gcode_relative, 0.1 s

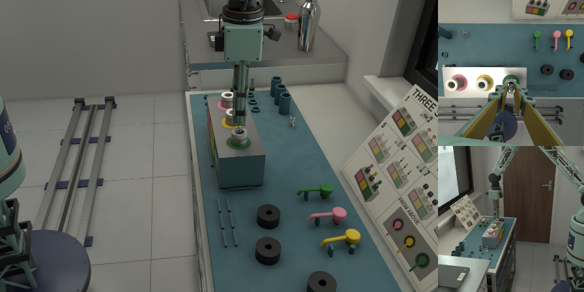R 730 -295 206, 0 0 -100, -32 -95 0, 19. Base. Camera 413 -1088 716, 26 77 -58, 95 -31 0

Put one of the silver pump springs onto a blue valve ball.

G91 G1 X0.2 Y0.3 Z-6.9 A0.0 B0.0 C0.0 S0.0
